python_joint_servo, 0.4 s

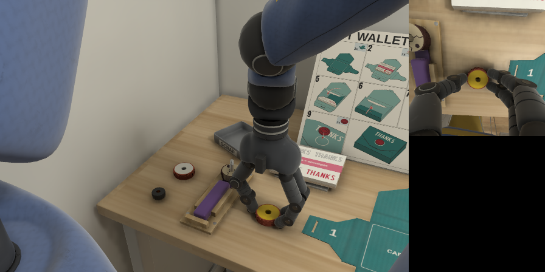R joints 140 8 -122 127 -43 27 -75, 514 74 25, 0 0 -100, 20 -98 0, 41, tips 0 -32 176, 15 31 178, -15 32 178. Torso joints 457. Camera 33 -228 553, 61 58 -53, 66 -75 -6
arm.servo_j([2.441, 0.134, -2.124, 2.225, -0.744, 0.464, -1.304])
arm.gripper.move(0.041)
arm.move_thumb(0.000, -0.032, 0.176)
arm.move_index(0.015, 0.031, 0.178)
arm.move_middle(-0.015, 0.032, 0.178)
torso.move(0.457)

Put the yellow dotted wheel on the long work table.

arm.servo_j([2.440, 0.134, -2.126, 2.227, -0.743, 0.460, -1.303])
arm.gripper.move(0.042)
arm.move_thumb(0.000, -0.034, 0.176)
arm.move_index(0.015, 0.033, 0.178)
arm.move_middle(-0.015, 0.033, 0.178)
